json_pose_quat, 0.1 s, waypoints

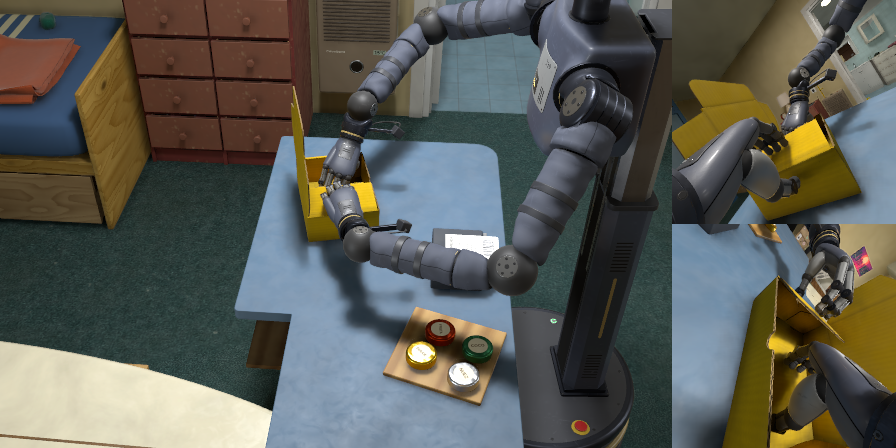R 553 -59 16, 22 -4 -98, 25 97 2, 80, tips 12 -2 124, 19 94 125, 4 93 125, -12 94 122, -28 96 106. L 535 82 81, 11 -67 -74, -25 70 -67, 48, tips 15 -16 124, 21 -80 125, 4 -79 124, -12 -81 122, -28 -83 109. Base. Camera 505 1546 1236, 3 -77 -63, -100 -2 -2
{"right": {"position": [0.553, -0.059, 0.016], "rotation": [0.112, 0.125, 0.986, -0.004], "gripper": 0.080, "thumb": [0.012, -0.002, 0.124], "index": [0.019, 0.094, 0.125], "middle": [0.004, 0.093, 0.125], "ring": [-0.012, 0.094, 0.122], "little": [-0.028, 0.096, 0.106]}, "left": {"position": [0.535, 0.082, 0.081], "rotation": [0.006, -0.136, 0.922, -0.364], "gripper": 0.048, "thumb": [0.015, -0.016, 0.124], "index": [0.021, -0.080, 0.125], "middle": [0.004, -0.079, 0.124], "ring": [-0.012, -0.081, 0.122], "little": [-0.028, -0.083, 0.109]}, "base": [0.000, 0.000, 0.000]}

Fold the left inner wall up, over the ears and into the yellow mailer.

{"right": {"position": [0.552, -0.062, 0.000], "rotation": [0.105, 0.123, 0.987, -0.010], "gripper": 0.079, "thumb": [0.015, 0.001, 0.125], "index": [0.021, 0.095, 0.125], "middle": [0.004, 0.094, 0.125], "ring": [-0.012, 0.095, 0.122]}, "left": {"position": [0.539, 0.079, 0.071], "rotation": [0.004, -0.141, 0.954, -0.265], "gripper": 0.000, "thumb": [0.016, -0.036, 0.118], "index": [0.021, -0.066, 0.123], "middle": [0.004, -0.072, 0.124], "ring": [-0.012, -0.077, 0.121], "little": [-0.028, -0.079, 0.109]}}
